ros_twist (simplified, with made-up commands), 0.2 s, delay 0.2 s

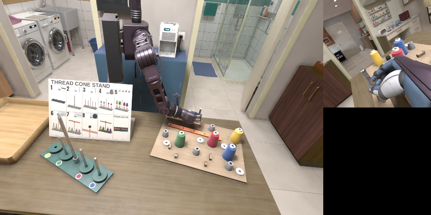R 333 -507 941, 84 38 -38, 41 -91 0, 5, tips 13 31 104, 20 49 105, 6 48 105, -8 34 50, -18 34 45. Base. Camera -52 -1137 1516, 21 76 -61, 98 -21 7

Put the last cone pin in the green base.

twist: {linear: {x: -0.002, y: 0.000, z: 0.000}, angular: {x: 0.00, y: 0.00, z: 0.00}}
gripper: {position: 0.000}
thumb: {thumb_x: 0.000, thumb_y: 0.000, thumb_z: 0.000}
index: {index_x: 0.000, index_y: 0.000, index_z: 0.000}
middle: {middle_x: 0.000, middle_y: 0.000, middle_z: 0.000}
ring: {ring_x: 0.000, ring_y: 0.000, ring_z: 0.000}
little: {little_x: 0.000, little_y: 0.000, little_z: 0.000}
cmd_vel: {linear: {x: 0.000, y: 0.000}, angular: {z: 0.00}}
